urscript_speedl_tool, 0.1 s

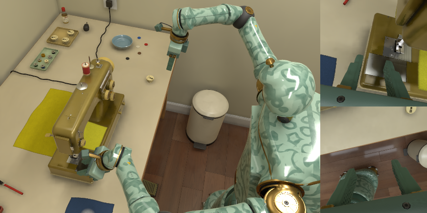R 101 793 923, -12 99 2, 21 0 98, 60. L -216 993 535, -69 70 17, 21 -4 98, 36. Camera 1093, 5 76 65, 100 -7 0

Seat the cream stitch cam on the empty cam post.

speedl(in_tool([0.031, 0.123, 0.202, 0.01, 0.52, -0.01]), a=5) # right
rq_move(116) # right
speedl(in_tool([-0.024, -0.077, -0.182, 0.08, -0.03, 0.08]), a=5) # left
rq_move(140) # left
